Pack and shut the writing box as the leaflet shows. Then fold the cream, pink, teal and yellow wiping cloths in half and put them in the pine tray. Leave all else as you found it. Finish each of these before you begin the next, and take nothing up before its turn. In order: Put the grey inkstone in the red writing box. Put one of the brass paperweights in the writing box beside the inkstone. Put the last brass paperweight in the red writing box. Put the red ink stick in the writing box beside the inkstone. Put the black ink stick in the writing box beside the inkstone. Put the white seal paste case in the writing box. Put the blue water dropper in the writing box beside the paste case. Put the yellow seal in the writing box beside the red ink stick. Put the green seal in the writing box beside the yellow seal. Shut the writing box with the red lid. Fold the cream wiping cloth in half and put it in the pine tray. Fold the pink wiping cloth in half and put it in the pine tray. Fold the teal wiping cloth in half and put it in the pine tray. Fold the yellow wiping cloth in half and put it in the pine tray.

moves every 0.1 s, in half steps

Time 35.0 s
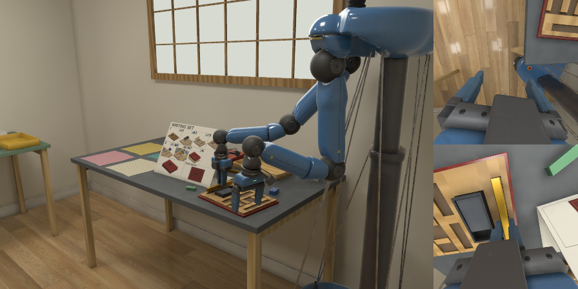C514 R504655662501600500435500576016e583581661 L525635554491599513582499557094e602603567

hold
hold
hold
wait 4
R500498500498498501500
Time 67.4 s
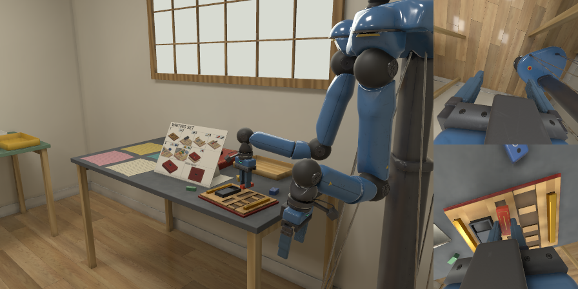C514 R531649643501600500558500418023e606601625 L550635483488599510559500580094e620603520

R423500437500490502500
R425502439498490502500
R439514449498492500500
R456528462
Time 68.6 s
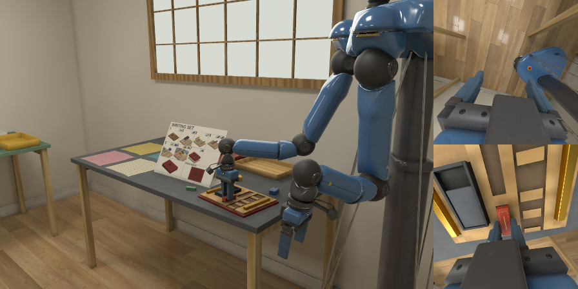C514 R510656626500600500565500424023e590596622 L550635483488599510559499580094e620603520

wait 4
R498500500
R496502500500498500500
R498502500
R500504500
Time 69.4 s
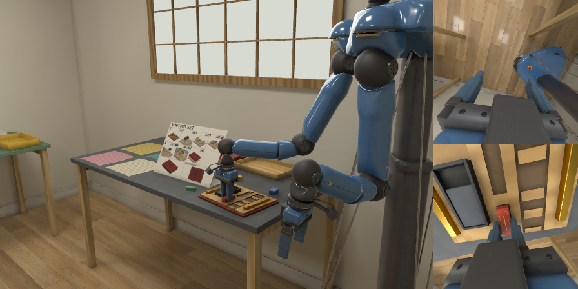C514 R509656626500600500566500425023e589595622 L550635483488599510559499580094e620603520

R500504500
R500504500
R500504500
R502506500
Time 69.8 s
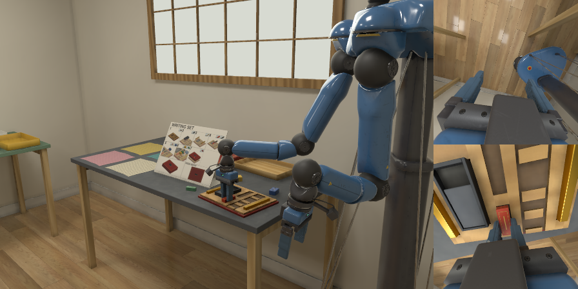C514 R509657626500600500566500425023e589595622 L550635483488599510559499580094e620603520

R502506500
R500504500
R500502500
hold
hold
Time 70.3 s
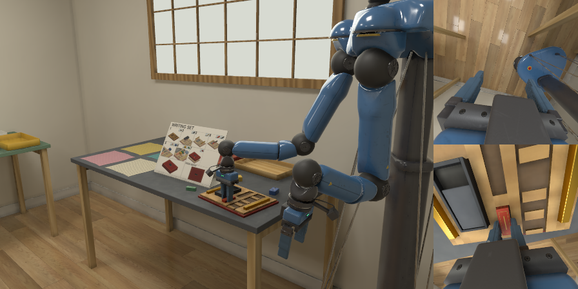C514 R509658626500600500566500425023e589595622 L550635483488599510559500580094e620603520

R500502500500500500510
R500502500500500500508
hold
hold
hold
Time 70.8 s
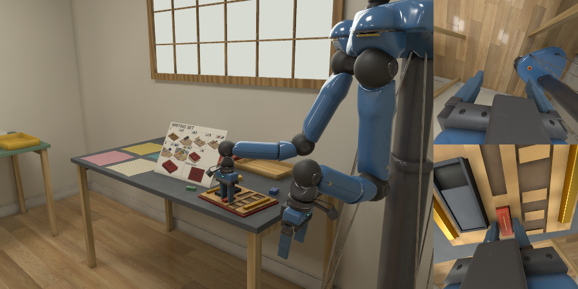C514 R509659626500600500566500425031e589596622 L550635483488599510559499580094e620604520

hold
hold
hold
R500490500
R502478500500500500513
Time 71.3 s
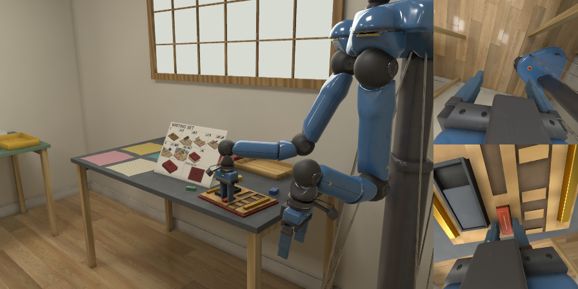C514 R509657626500600500566500425031e589595622 L550635483488599510559500580094e620603520

R506462504
R516450512
R536460532500496498500
R557480547500492498500
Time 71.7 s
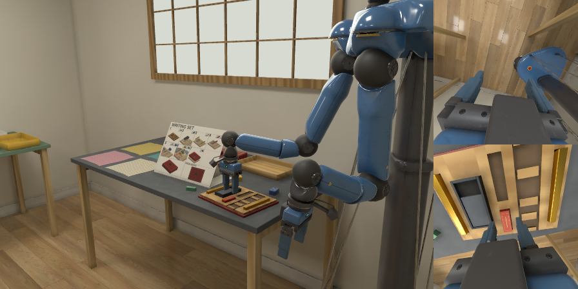C514 R513649629500600500567500425044e593597623 L550635483488599510559499580094e620603520

R565494555500492500500
R567498557500494500500
R569500557500494498500
R567500557500492498500
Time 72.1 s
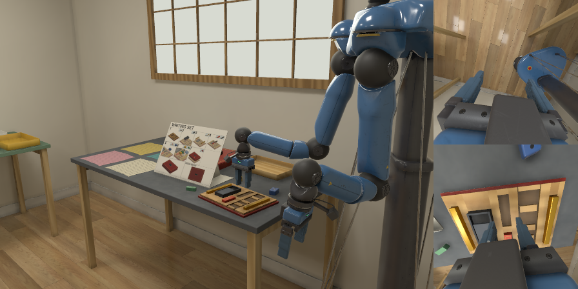C514 R530648643500600500571500430044e605601626 L550635483488599510559499580094e620603520

R567500557500492500500
R567500557500494500500
R567500557502494500500
R567500557502492500500
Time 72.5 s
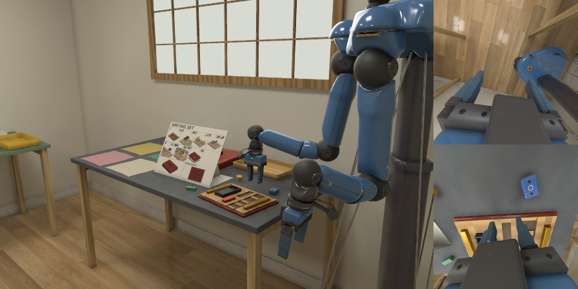C514 R545648656500600500575500434044e616603626 L550635483488599510559499580094e620603520

R567500555500492498500
R565500555500494498500
R565500557502494498500
R567500557502492500500
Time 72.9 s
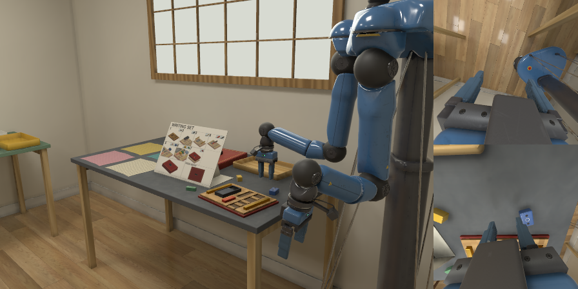C514 R557648667500600500578500437044e623604624 L550635483488599510559499580094e620603520

R569500557500492500500
R567498555500494498500
R571500551500494498500
R573500547502492500500
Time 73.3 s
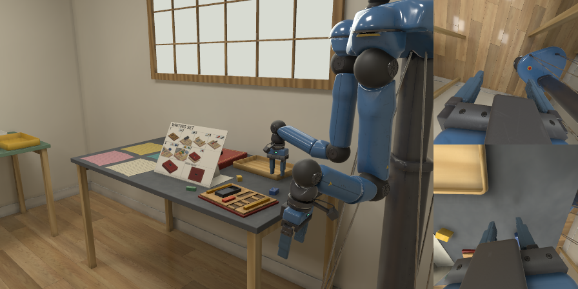C514 R575648680500600499582500442044e626604622 L550635483488599510559499580094e620603520

R576500541502492500500
R580500533500492498500
R580498533500494498500
R580498533502494498500
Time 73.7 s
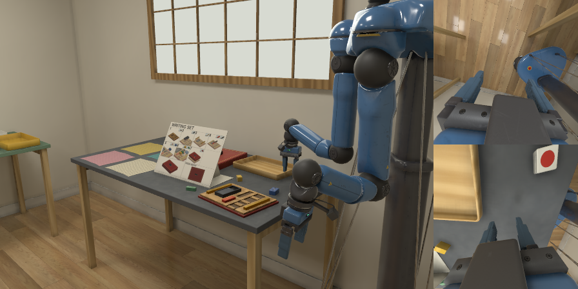C514 R592648688500600500585500447044e629604619 L550635483488599510559499580094e620603520

R582500533502492498500
R582500533500492500500
R580500533500492500500
R580500533500492498500
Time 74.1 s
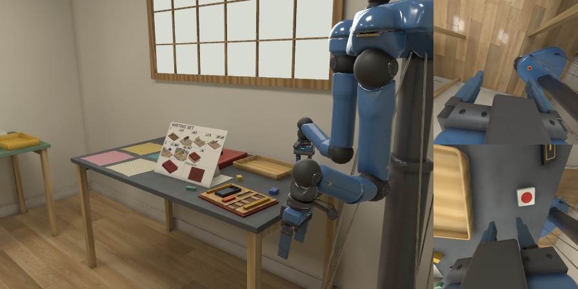C514 R610648695499600500588500453044e628604618 L550635483488599510559499580094e620603520

R582500533500494498500
R582500533500494498500
R580498535502492498500
R580498535500492498500
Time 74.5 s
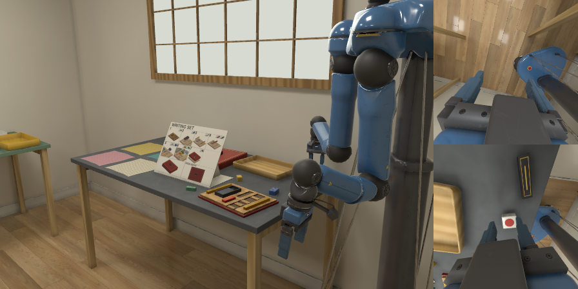C514 R628648702500600500591500458044e627604623 L550635483488599510559499580094e620603520

R580500535500492498500
R578502533500494500500
R570506529500494500500
R556514523
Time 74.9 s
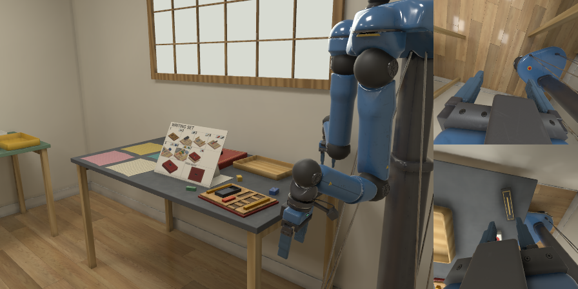C514 R645649709500600499593500462044e629603631 L550635483488599510559499580094e620603520

R532518514502498498500
R510518504
R500512498
hold
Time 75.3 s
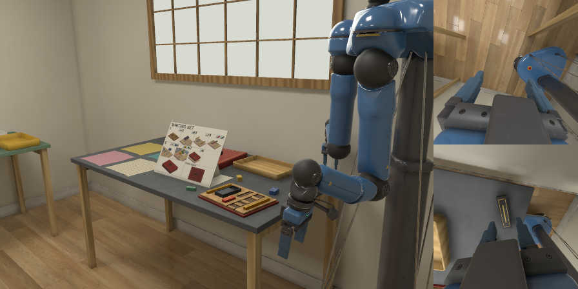C514 R647652710500600500593500463044e630603632 L550635483488599510559499580094e620603520

R498500500
hold
hold
hold
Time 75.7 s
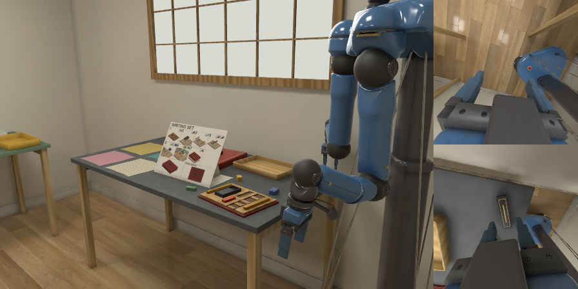C514 R647652710500600500593500463044e630603632 L550635483488599510559500580094e620603520

R500508502
R500518502
R502528502498498500500
R502534502
